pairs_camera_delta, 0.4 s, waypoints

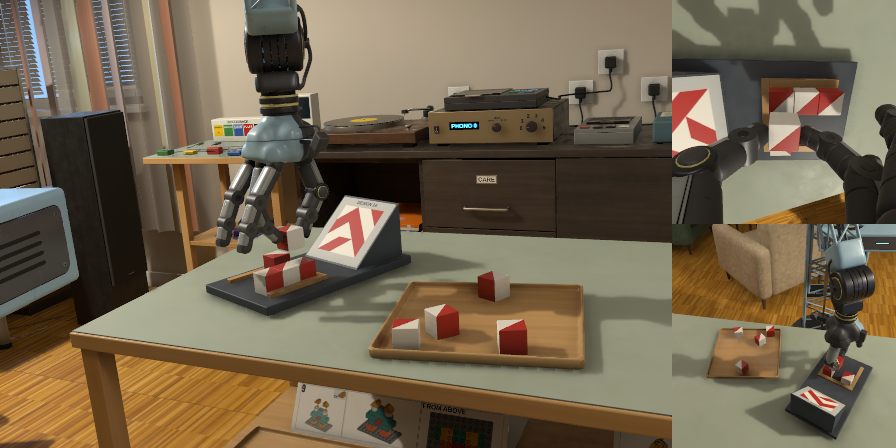R -74 4 1143, 6 97 22, -78 18 -60, 28, tips 0 -27 176, 30 100 174, 0 24 178, -30 100 173. Camera 380, -9 -97 -25

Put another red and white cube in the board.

position x=-9 y=+10 z=+11 rotation rx=+0.4 ry=-1.8 rz=-0.3 grip=-15 thumb thumb_x=+0 thumb_y=+5 thumb_z=-1 index index_x=+0 index_y=+0 index_z=+0 middle middle_x=+0 middle_y=-7 middle_z=-3 ring ring_x=+0 ring_y=+0 ring_z=+0
